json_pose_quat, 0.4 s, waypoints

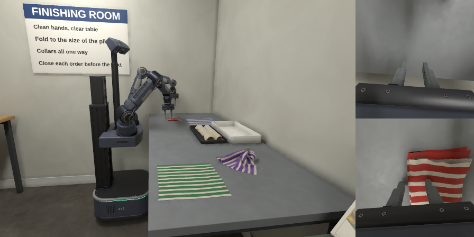R 409 92 24, 7 0 -100, 100 0 7, 42. L 472 298 102, 0 0 -100, -100 0 0, 32. Base. Camera 235 -1595 401, 15 96 -22, 99 -15 1
{"right": {"position": [0.409, 0.092, 0.024], "rotation": [0.024, 0.706, 0.708, 0.024], "gripper": 0.042}, "left": {"position": [0.472, 0.298, 0.102], "rotation": [0.002, -0.707, 0.708, 0.000], "gripper": 0.032}, "base": [0.000, 0.000, 0.000]}

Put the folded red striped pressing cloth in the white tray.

{"right": {"position": [0.409, 0.092, 0.015], "rotation": [0.024, 0.706, 0.708, 0.025]}}
